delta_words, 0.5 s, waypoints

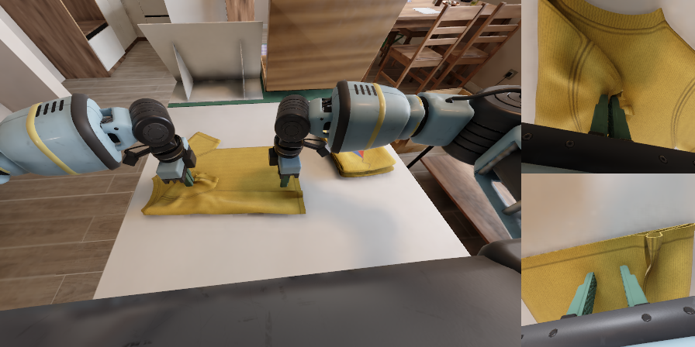R 66 429 295, 0 100 0, 8 0 -100, 36. L -210 425 279, 1 100 0, -8 0 100, 4. Base. Head -6 54. Camera 1244, 0 81 58, 100 0 0

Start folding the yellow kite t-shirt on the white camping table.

R down 1 tipaway 0 L near 4 tipaway 0 close 4 B500500500
